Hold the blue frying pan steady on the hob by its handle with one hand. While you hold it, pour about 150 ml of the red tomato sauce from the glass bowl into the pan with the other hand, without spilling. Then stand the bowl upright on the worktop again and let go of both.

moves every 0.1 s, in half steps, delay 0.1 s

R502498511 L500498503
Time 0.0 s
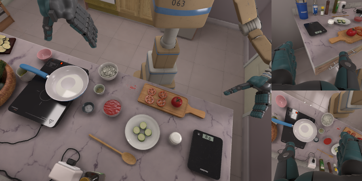C562 R437614377499600500600501505157t500404681i543593684m514593684r486593684l457593684e435552460 L663694340439552440429497570157t500597680i543407683m514407683r486407683l457407683e693657462

R502500511
R501510508
R502528507498500499500
R504548508
R506566505497500498500e480548497
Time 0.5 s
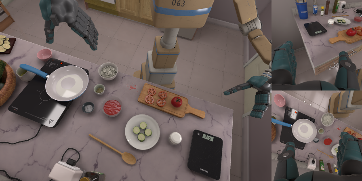C562 R437618376500600500600500505157t500404681i543593684m514593684r486593684l457593684e435554460 L663694340439552440429497570157t500597680i543407683m514407683r486407683l457407683e693657462

R509582504496500495500e477562497
R518594503495500494500e474576498
R528602503493500492500
R539604502490500493500
R550604500489502492500
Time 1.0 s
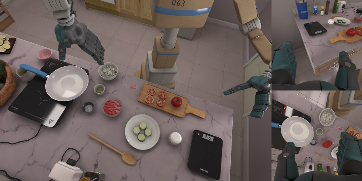C562 R442645374505600496600495505157t500404681i543593684m514593684r486593684l457593684e428571460 L663694340439552440429497570157t500597680i543407683m514407683r486407683l457407683e693657462

R560598497488502489500
R564588495487500488500
R568578496485500486500
R568566496485502486500
R565552497487502488500 L503496502
